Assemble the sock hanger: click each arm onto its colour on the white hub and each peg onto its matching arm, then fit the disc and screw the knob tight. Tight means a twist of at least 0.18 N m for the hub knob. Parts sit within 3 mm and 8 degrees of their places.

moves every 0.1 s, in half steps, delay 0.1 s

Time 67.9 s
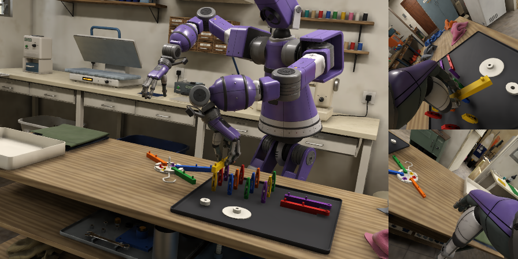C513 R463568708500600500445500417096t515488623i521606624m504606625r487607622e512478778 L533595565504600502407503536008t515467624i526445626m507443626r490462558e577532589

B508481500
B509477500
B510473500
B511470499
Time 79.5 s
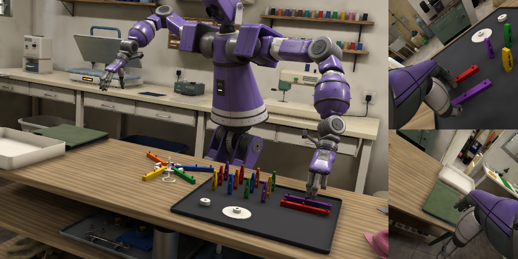C513 R409568741500600500444500417096t515488623i521606624m504606625r487607622e459479811 L603612555500600500540500592036t515479624i524428626m506428625r490460566e616505620

L498528498t500495500i500506500m500506500
L500520500t500495500i500506500m500506500
L500510500t500495500i500506500m500506500
L500504498t500495500i500506500m500506500
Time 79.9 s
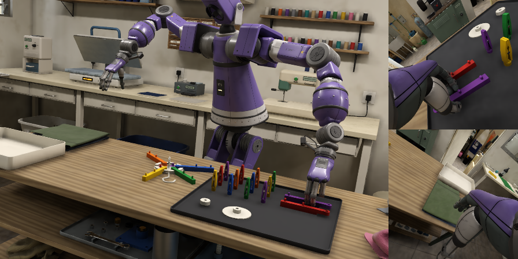C513 R409568741500600500444500417096t515488623i521606624m504606625r487607622e459479811 L603618554501600500541500591023t515473625i524436626m506435626r490460566e615510619

Lt500495500i500506500m500506500
L500500500t500495500i500506500m500506500
Lt500499500i500503500m500506500
Lt501494498i499504498m500503498
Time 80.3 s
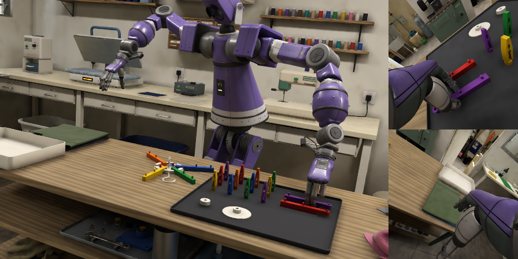C513 R409568741500600500444500417096t515488623i521606624m504606625r487607622e459479811 L603618554501600500541500591012t515469625i524442626m506442626r490460566e615511619

Lt502483495i498508497m500506496r500500498
Lt503473490i497512495m499510494r500500497
Lt503471489i497513495m499512494r500500497
L500494500i497515494m499513493r500500497
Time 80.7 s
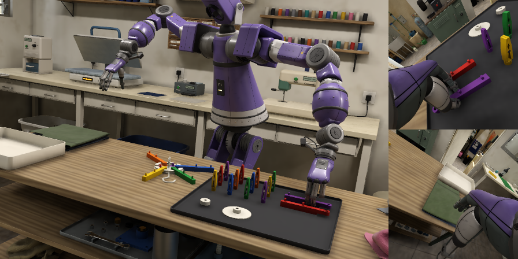C513 R409568741500600500444500417096t515488623i521606624m504606625r487607622e459479811 L603618554501600500541500591009t515467624i524444626m506443625r490460564e615511619

L500486500r500500497
L500476500
L500472500i497514494r500499497
L500482500
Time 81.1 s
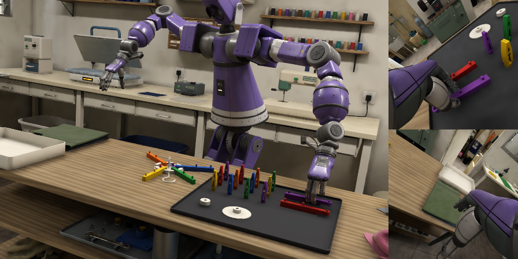C513 R409568741500600500444500417096t515488623i521606624m504606625r487607622e459479811 L603615554501600500541500591008t514467625i524444626m506443625r490460560e615508619

L500494500
Lr500499498
hold
Lr500503500
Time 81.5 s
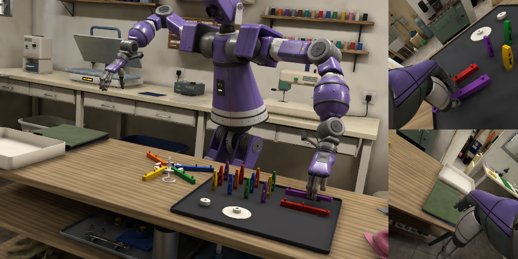C513 R409568741500600500444500417096t515488623i521606624m504606625r487607622e459479811 L603613554501600500541500591008t514467625i523444626m506443625r490458557e615506620

hold
hold
Lr500502501
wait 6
L500478500
L500456500
